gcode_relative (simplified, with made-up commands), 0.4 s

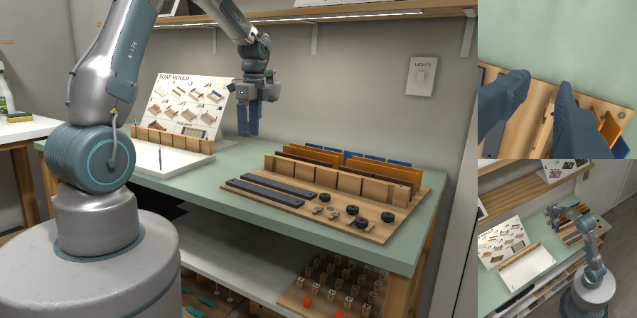R 533 -154 125, 0 0 -100, 95 -31 0, 31. Base. Camera -437 -474 359, 89 34 -30, 35 -94 1

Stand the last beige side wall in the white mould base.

G91 G1 X-26.6 Y-99.1 Z-1.2 A0.2 B0.1 C-0.8 S28.5
